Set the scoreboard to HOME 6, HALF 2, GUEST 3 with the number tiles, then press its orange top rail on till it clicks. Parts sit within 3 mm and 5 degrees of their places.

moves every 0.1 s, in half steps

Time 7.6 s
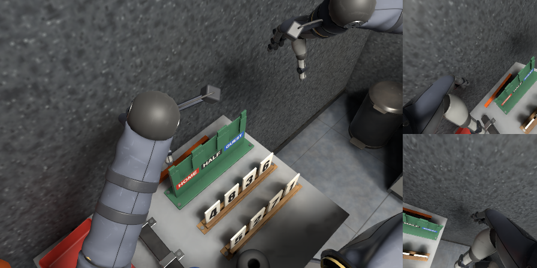C555 R544631393500600500454500589096t515488623i521606624m504606625r487607622l472604602e628613390 L469637344500600500546500411096t515512623i521394624m504394625r487393622l472396602e455634261

hold
B500500505
B500500519
R499500499 L499500499 B500500538
L497500494 B500500553
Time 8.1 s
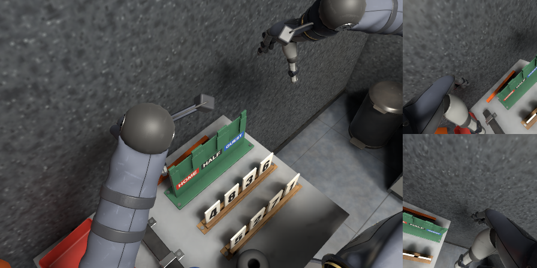C555 R536631389500600500448500585096t515488623i521606624m504606625r487607622l472604602e621613392 L465637335500600500552500415096t515512623i521394624m504394625r487393622l472396602e456634253

B500500562
B500500564
R500500500 B500500559
B500500548
B500500533
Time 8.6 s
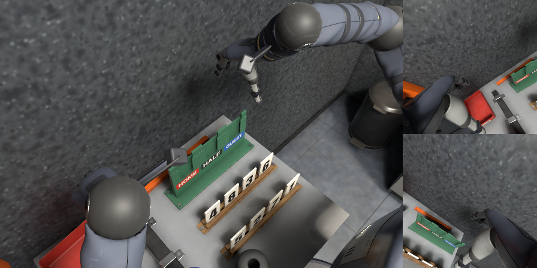C555 R512631374500600500431500573096t515488623i521606624m504606625r487607622l472604602e595613395 L455637306500600500569500428096t515512623i521394624m504394625r487393622l472396602e464634224

R504500502 B500500515
L500500504
hold
L502500503
hold
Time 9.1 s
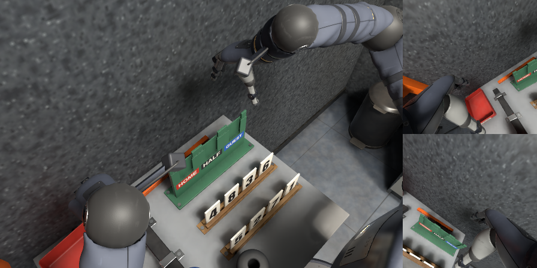C555 R512631373500600500430500572096t515488623i521606624m504606625r487607622l472604602e592613395 L455637305500600500570500428096t515512623i521394624m504394625r487393622l472396602e465634220

hold
hold
hold
hold
Rr500499500
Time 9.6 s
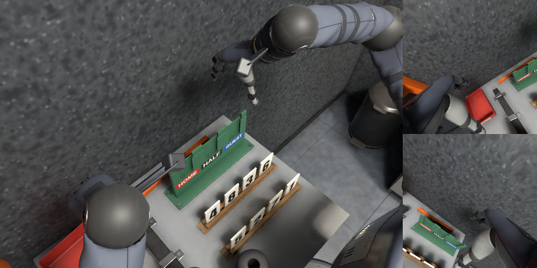C555 R512631373500600500430500572096t515488623i521606624m504606625r487607622l472604602e592613395 L455637305500600500570500428096t515512623i521394624m504394625r487393622l472396602e465634220

Ri501500500m501500500r500482501l500495503
Ri502500500r501452490l503467506
Rm502500500r502437461l507440489
Ri502500500r502455449l507442460
Rr501481459l502469454
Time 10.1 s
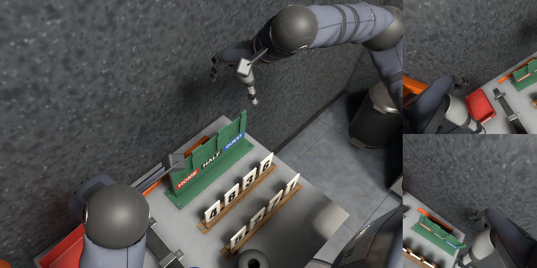C555 R511631373500600500430500572096t515488623i523605624m506606625r489540579l478539581e592613395 L455637305500600500570500428096t515512623i521394624m504394625r487393622l472396602e465634220

Rr501498483l500494469
Rl501502489
R502502499t500503501i500494501m500497500r500501495l501501496
R509518499t500511501i500485501m500488500e515498505
R517538502t500511501i500486501m500488500e528500512
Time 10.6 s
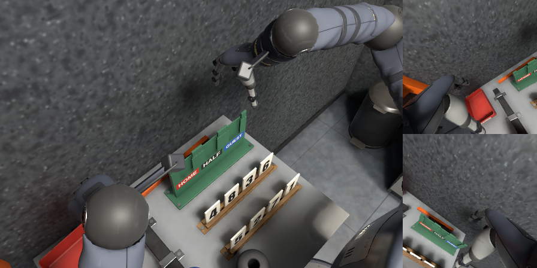C555 R512634373500600500430500572087t515495625i524594626m506599625r490540566l479539560e593613396 L455637305500600500570500428096t515512623i521394624m504394625r487393622l472396602e465634220

R527560503500502500500t500512500i500489500m500488500r500500499e534514519
R536578502t500511500i500489500m500488500
R539590503500502500500t500513500i500489500m500488500
R539594503t500514500i500489500m500488500
R539594500500502500500t500512500i500488500m500488500
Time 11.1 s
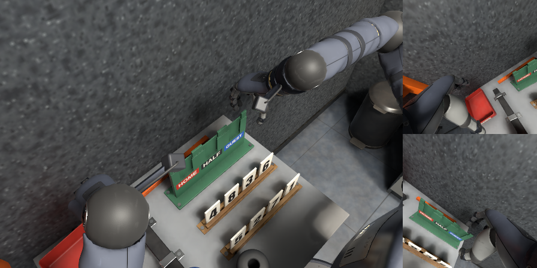C555 R522656373500600500431500573051t515513624i524578626m506581625r490540566l479539560e602622402 L455637305500600500570500428096t515512623i521394624m504394625r487393622l472396602e465634220

R540592502t500510500i500488500m500488500
R540592502499502498500t500509500i500489500m500488500
R540592502499502498500t500509500m500493500
R539592500500502500500t500508500m500495500
R539592500500502500500t500504500m500497500
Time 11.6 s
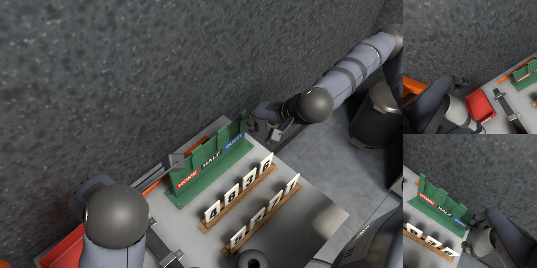C555 R533681374500600500433500574024t515527625i524565626m506567625r490540566l479539560e611634408 L455637305500600500570500428096t515512623i521394624m504394625r487393622l472396602e465634220

R536594502500502500500t500500499i500499500m500499500
R532596502t500505499i499497499m500496499r500500499l500500499e520546507
R523594500t500502500i500500499m500499500r501500500l501500500
R516588500i500501500
R509570499500502500500
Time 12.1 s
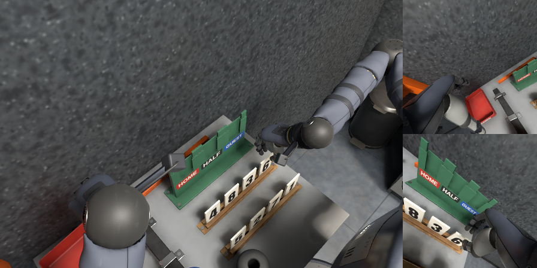C555 R540706374500600500433500575020t515529624i524565625m506565625r491540566l479539560e616647410 L455637305500600500570500428096t515512623i521394624m504394625r487393622l472396602e465634220

R503548501r499500500
R500524500r499500500
hold
R500500500
hold
Rt500503500i500496500m500496500
R501502502t500505500i500494500m500495500
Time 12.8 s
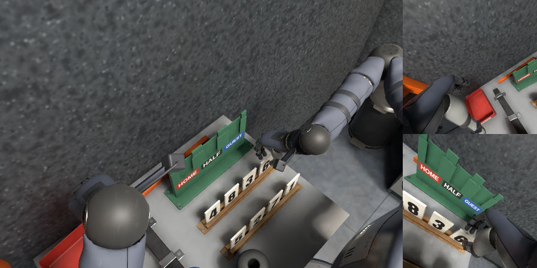C555 R540711374500600500434500575020t515530624i524565626m506564625r490540566l479539560e615651410 L455637305500600500570500428096t515512623i521394624m504394625r487393622l472396602e465634220

Ri500494500m500495500
R501502502t500504500i500494500m500495500
R500502500t500504500i500494500m500495500
R500502500t500504500i500494500m500495500
Rt500504500i500494500m500495500
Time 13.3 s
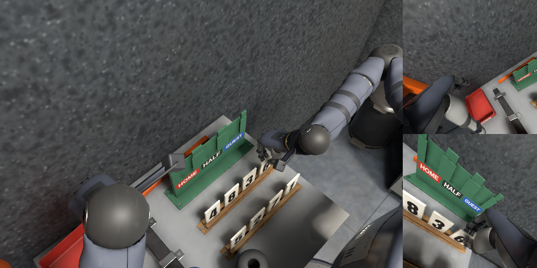C555 R540711374500600500434500575004t515536624i524555626m506556626r490540566l479539560e615652410 L455637305500600500570500428096t515512623i521394624m504394625r487393622l472396602e465634220

Rt500505500m500495500
R500498500t500505498i499496498m500498498r500500499
R500478500t501512495i498494497m500496497r500500497l500500497
R496454500t502518493i498492496m500494496
R482428497502500499500r500500497
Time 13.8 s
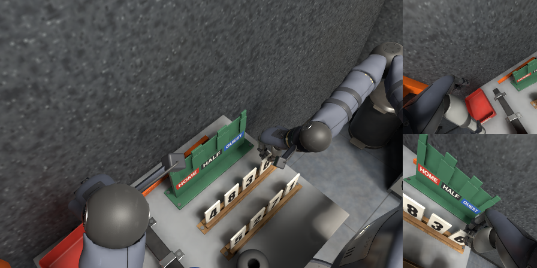C555 R539706374500600500434500575000t515538624i524553626m506554625r490540564l479539557e616649410 L455637305500600500570500428096t515512623i521394624m504394625r487393622l472396602e465634220

R464414493502500496500i498491496m499492496r500500497l501500498
R441416486502500496500l501501498
R422430481502500496500r500500497l501501498
R410446476502500496500r500500497l500500498
R404456475
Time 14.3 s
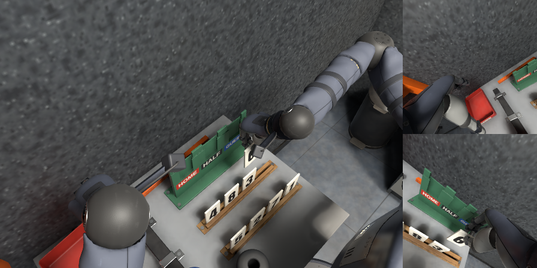C555 R523687371503600502434500575000t515538624i524553625m506554625r490540560l479540554e598637406 L455637305500600500570500428096t515512623i521394624m504394625r487393622l472396602e465634220

R401460474502500499500r500501497l500500498
R400462473503500498500
R402462472503500498500
R402462472r500501499l500501499
R406464474502500499500
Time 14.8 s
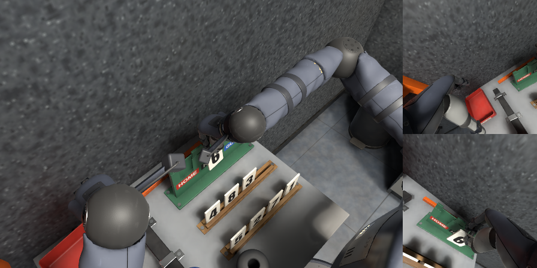C555 R496676363506600504434501575000t515538624i524553625m506554625r490541557l479540552e574631392 L455637305500600500570500428096t515512623i521394624m504394625r487393622l472396602e465634220

R410466476
R429474481503500501500r499501499l500501499
R451482487503500501500
R475490494
R493496500
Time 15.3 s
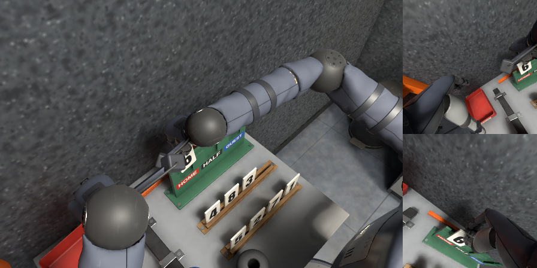C555 R479670358507600506434501575000t515538624i524553625m506554625r490542556l478542551e561628380 L454637304500600500570500428096t515512623i521394624m504394625r487393622l472396602e465634220

hold
hold
hold
hold
R493508509506508503500
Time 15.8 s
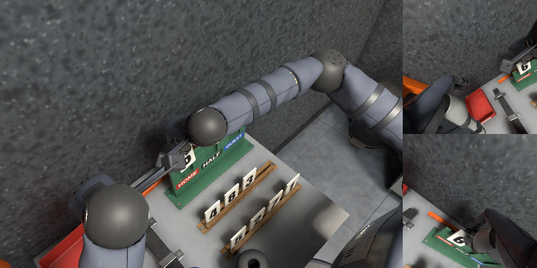C555 R479670359507600506434500575000t515538624i524553625m506554625r490542556l478542551e562628380 L455637305500600500570500428096t515512623i521394624m504394625r487393622l472396602e465634220

R488514519510516506500
R485514518509512504500
R488510514
R493508509
R499508503
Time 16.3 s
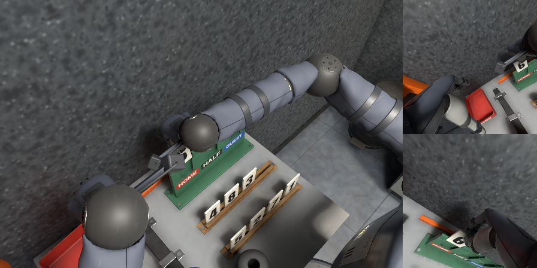C555 R476673363505599511440494580000t515538624i524553625m506554625r490542556l478542551e559629378 L455637305500600500570500428096t515512623i521394624m504394625r487393622l472396602e465634220

R501506497498494501500
R501504497498490501500
R504506502496492505500
R507510505493498509500
R507506505494500506500
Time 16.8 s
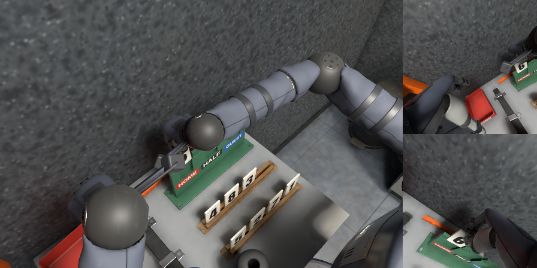C555 R477676363501600508437494577000t515538624i524553625m506554625r490542556l478542551e562631381 L455637305500600500570500428096t515512623i521394624m504394625r487393622l472396602e465634220

R504502502497500502500
hold
hold
R502518499501502502500t503516494r500501500
R503538501500502504500
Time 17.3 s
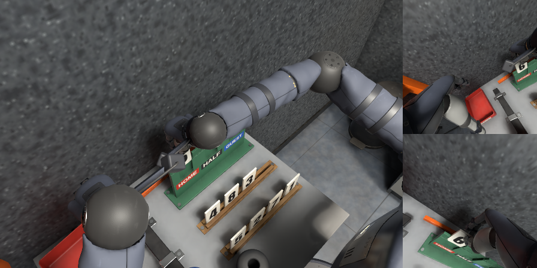C555 R477677363500600507437494578000t515538624i524553625m506554625r490542556l478542551e563632382 L455637304500600500570500428096t515512623i521394624m504394625r487393622l472396602e465634220

R504552502
R504556502499500503500
R502548499
R502536499
R502518499
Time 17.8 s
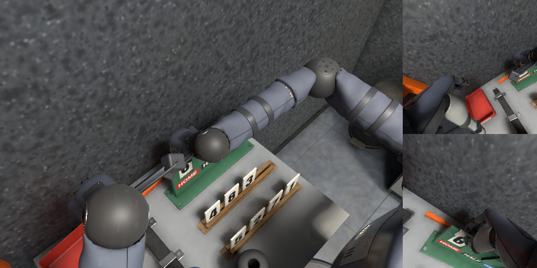C555 R477690363498600506438493578000t515538624i524553625m506554625r490543556l478542551e563638384 L455637305500600500570500428096t515512623i521394624m504394625r487393622l472396602e465634220

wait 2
R500502500
Rt503512495i498493497m500494497
R500500500t501504499i499498499m500498499
R500498500t500499500i500501500m500501500
R500496500t500498500i500502500m500502500
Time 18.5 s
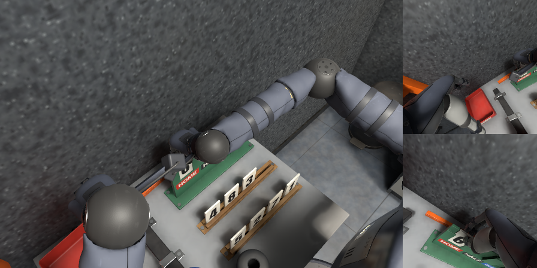C555 R478690363498600506437493578003t515537624i525554625m506555625r490543556l478542551e563638384 L455637305500600500570500428096t515512623i521394624m504394625r487393622l472396602e465634220

R502490499t500497500i500503500m500503500
R507468496t500496500i500504500m500504500
R517450490t500492500i500510500m500508500r500498503l501498502
R544464472t500494500m500507500r500497504l500499503
R569494455497498499500i499506500m500505500r500498506l501498506
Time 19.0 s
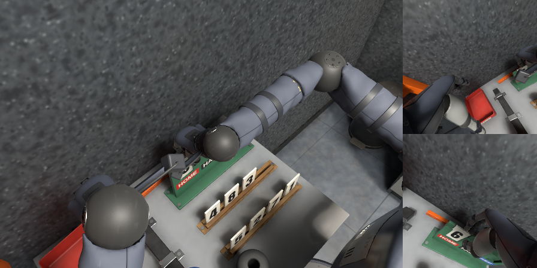C555 R484683359497600506437493578019t515529624i524564625m506563625r490540559l478541553e565634385 L455637304500600500570500428096t515512623i521394624m504394625r487393622l472396602e465634220

R581518448l500499503
R581528448496498498500r500500503l501498503
R581534448496496498500r500500502l501499503
R583534447496498498500r500500502
R581536445496498498500r500500502
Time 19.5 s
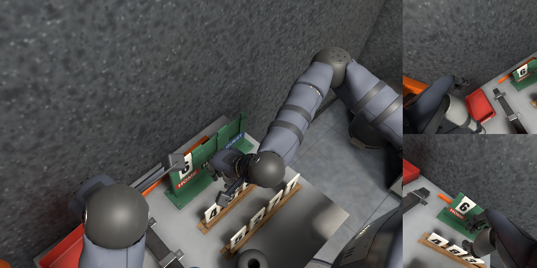C555 R506691344498600503435496576021t515528624i523565625m506564625r490540564l479539559e569635390 L455637305500600500570500428096t515512623i521394624m504394625r487393622l472396602e465634220

R581536445495498496500r500500502
R580536446495496496500e493496492
R577540450l500500501e487492486
R565552457
R548564467496498498500
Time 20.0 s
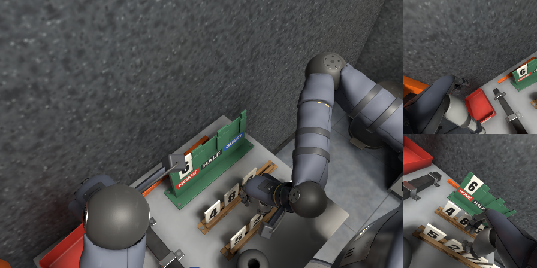C555 R526703331499600501434499575021t515528624i523565625m506565625r490540566l479539560e567637388 L455637304500600500570500428096t515512623i521394624m504394625r487393622l472396602e465634221

R527558482
R510544494
R503524501
hold
hold
hold
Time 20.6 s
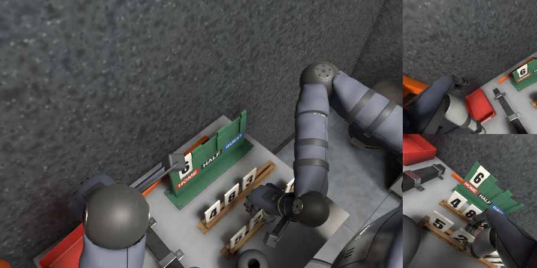C555 R528711330500600500433500574021t515528624i523565625m506565625r490540566l479539560e565643387 L455637305500600500570500428096t515512623i521394624m504394625r487393622l472396602e465634221

R498500501t500503500i500496500m500496500
Rt500504500i500495500m500495500
R499502498i500495500m500495500
Rt500503500i500495500m500495500
R500500500t500503500i500495500m500495500
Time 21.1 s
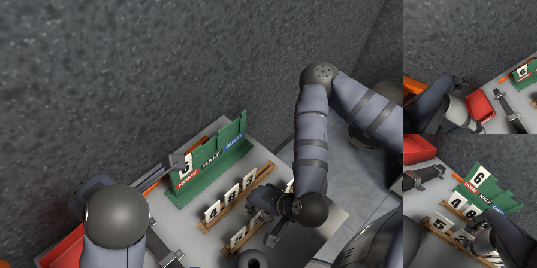C555 R528711330500600500433500574010t515533624i524558626m506558625r490540566l479539560e564643387 L455637305500600500570500428096t515512623i521394624m504394625r487393622l472396602e465634221

Rt500503500i500495500m500495500
Rt500503500i500495500m500495500
R500496500t500504500i500494500m500495500
R498478501
R498458504t500504499i499498499m500498499
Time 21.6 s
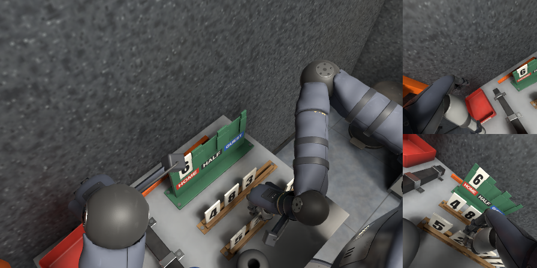C555 R527708330500600500433500574002t515535625i524552626m506552626r490540566l479539560e565642387 L455637305500600500570500428096t515512623i521394624m504394625r487393622l472396602e465634221

R491436517502500499500t501510496i498496497m500496497r500500498l500501498
R482420529t502517493i498494496m499493495r500500497l501500497
R473418541502502499500i498493497l501500497
R468424551502502496500t501515495i498491497m499492496r500500497l501501497
R461430560r500500497l501500497
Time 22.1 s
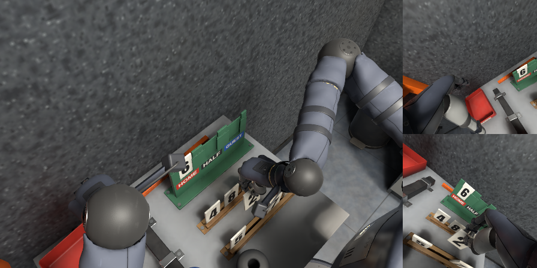C555 R521688340502600501434500575000t516537623i523553626m506552625r490540562l479539556e573630391 L455637305500600500570500428096t515512623i521394624m504394625r487393622l472396602e465634221

R455438566502500499500l500500498
R452450572503500498500r500500497l500500498
R451460578503500498500
R449466579503502498500r500501497l500501498
R449470579503502498500
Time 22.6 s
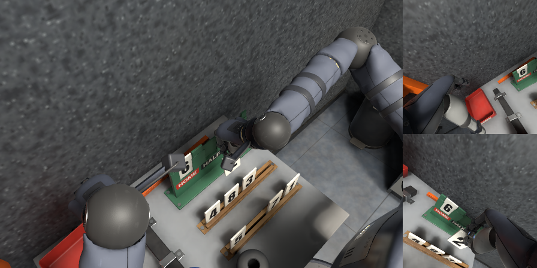C555 R508676361505600504434500576000t515537624i523552626m506552625r490541558l479540553e581626395 L455637305500600500570500428096t515512623i521394624m504394625r487393622l472396602e465634221

R450472576503500498500
R454472568503500498500r500501498l500501499
R466478552
R476486535502500499500
R488494519r500502499l500501499
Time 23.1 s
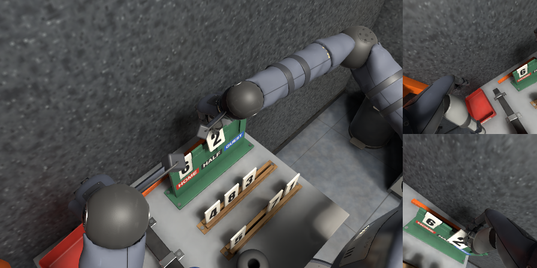C555 R498670375507600505434501575000t515537624i523552626m506552625r490542556l478541552e581625395 L455637305500600500570500428096t515512623i521394624m504394625r487393622l472396602e465634221

hold
hold
hold
R494504506508498509500
R486510513513496518500
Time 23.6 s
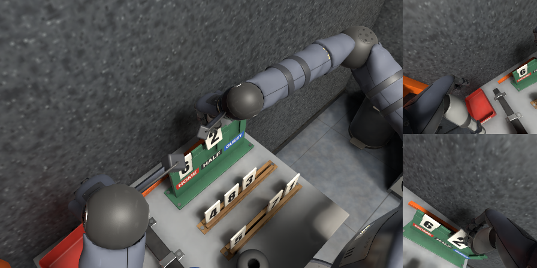C555 R497671376502600509434495575000t515537624i523552626m506552625r490543556l478542551e582625395 L455637305500600500570500428096t515512623i521394624m504394625r487393622l472396602e465634221

R486512515510496513500
R489508516
R493508509
R498510501
R499506498500494500500
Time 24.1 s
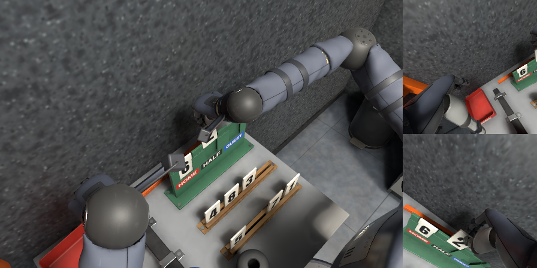C555 R494674379499599512433490573000t515537624i523552626m506552625r490543556l478542551e582627396 L455637305500600500570500428096t515512623i521394624m504394625r487393622l472396602e465634221

R499502498499490503500
R504506502494492506500
R510510506491498508500
hold
R503502501
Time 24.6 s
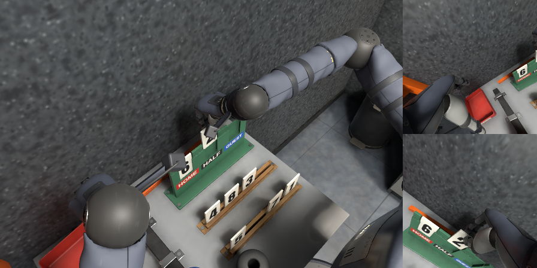C555 R495675379494600508430490571000t515537624i523552626m506552625r490543556l478542551e586630399 L455637305500600500570500428096t515512623i521394624m504394625r487393622l472396602e465634221

hold
hold
R501520502499500503500
R504540502498500504500
R505554504496500505500
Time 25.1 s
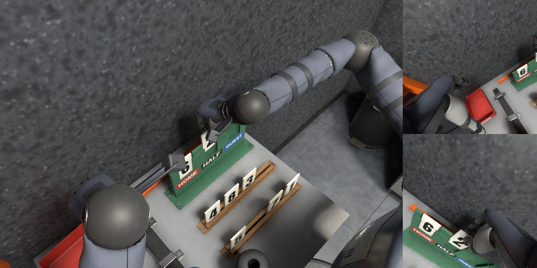C555 R496681379492599506430490571000t515537624i523552626m506552625r490543556l478542551e587632400 L455637305500600500570500428096t515512623i521394624m504394625r487393622l472396602e465634221

R502558503
R501550502498500501500
R500536500
R502518499
hold
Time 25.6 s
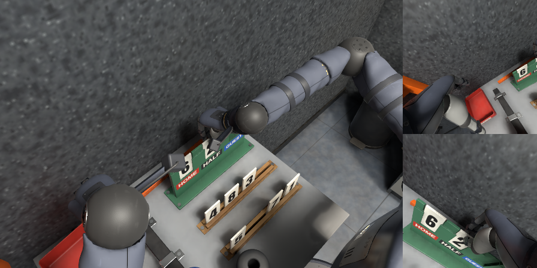C555 R496690380491599505430490571000t515537624i523552626m506552625r490543556l478542551e587638401 L455637305500600500570500428096t515512623i521394624m504394625r487393622l472396602e465634221

hold
Rt500515495m500493497
Rt500511496i499494497m500495497
R500500500t500504499i500498499m500498499
R500498500t500499500i500501500m499501500
R500494500t500498500i500502500m500502500
R500488500t500497500i500503500m500503500
R507468496t500496500i500504500m500504500
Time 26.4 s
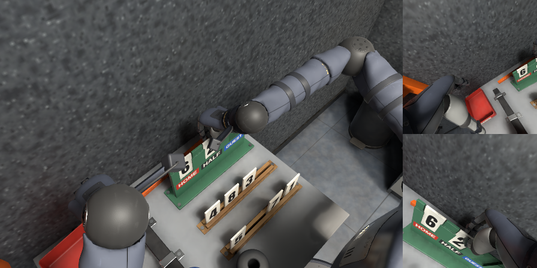C555 R496689380491599505430490571005t515535624i523555625m506554625r490543556l478542551e587637401 L455637305500600500570500428096t515512623i521394624m504394625r487393622l472396602e465634221

R517454490499502498500t500492500i500510500m500510500r500498504l500498504
R543478475498502497500t500495500m500509500l500499503
R565514460497502495500r500498507l501498506
R573540455496504493500r500500504l501500503
R573552455496504493500r500500502l500500503
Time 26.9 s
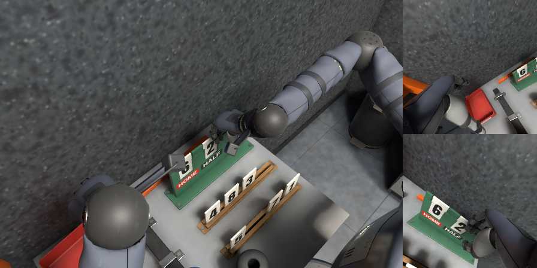C555 R508687372494600503432494573021t515529624i523565625m506564625r490541562l479540556e591635403 L455637305500600500570500428096t515512623i521394624m504394625r487393622l472396602e465634221

R571556456496502493500r500500502l500500502
R568558458496502493500
R554566466497502495500
R537572476498502497500r500500502l500500501
R521562488498502497500
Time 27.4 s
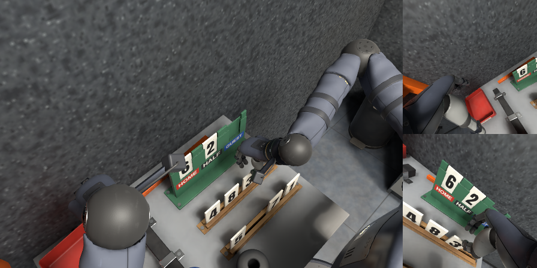C555 R524705362499600501433499574021t515528624i523565625m506564625r490541564l478540558e593643405 L455637305500600500570500428096t515512623i521394624m504394625r487393622l472396602e465634221

R509544495
R502524499r500499501l501499501
hold
hold
hold
R500500500t500504500i500495500m500495500
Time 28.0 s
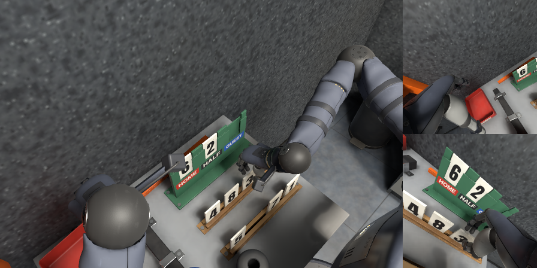C555 R525711362500600500434500575021t515529624i523565625m506565625r491540566l479539560e592647405 L455637305500600500570500428096t515512623i521394624m504394625r487393622l472396602e465634221

R500502500
Ri500495500m500495500
R500502500t500503501i500494500m500495500
Rt500503501i500495500m500495500
Rt500504500i500494500m500495500
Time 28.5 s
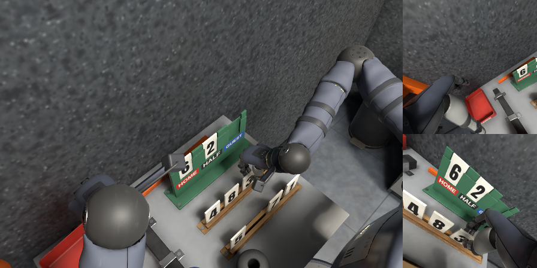C555 R525711362500600500434500575008t515533625i523557626m506557625r491540566l479539560e592647405 L455637305500600500570500428096t515512623i521394624m504394625r487393622l472396602e465634221

Rt500506500i500494500m500495500
R500496500t500506500m500495500
R500476500t500502499i500498499m500499499
R499452503t500508497i499496498m500497498r500500499l500500499
R495426512502500499500t501515494i498493497m499494496r500500497l500500497
